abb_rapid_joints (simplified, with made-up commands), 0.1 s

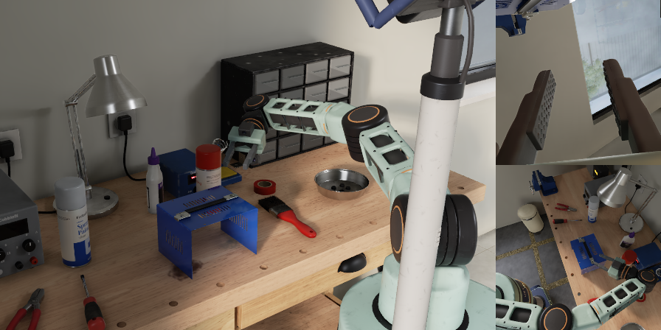R joints 46 86 72 47 -6 113 -109, 611 -116 208, -42 86 -28, -90 -44 0, 40. Torso joints 274. Camera -419 971 884, 61 -68 -41, -74 -68 2
MoveAbsJ [46.2,85.6,71.6,46.7,-6.5,112.7,-108.9], v10, fine, tool0;
g_MoveTo 40.0;
Set_torso [274.1];

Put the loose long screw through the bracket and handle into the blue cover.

Stop;
